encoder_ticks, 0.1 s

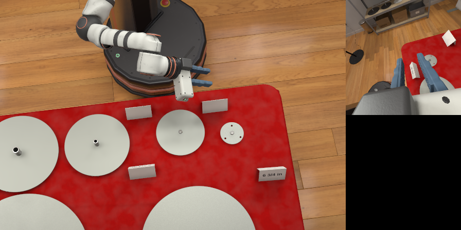R joints 21 72 104 106 -65 -31, 510 -307 260, 59 60 -54, 71 -70 0, 33. Torso joints 687. Camera 946 -968 1916, -24 27 -93, 79 62 -2
2289,2871,3230,3259,1310,1696,33,687

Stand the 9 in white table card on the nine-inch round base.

2300,2872,3230,3260,1301,1703,33,661
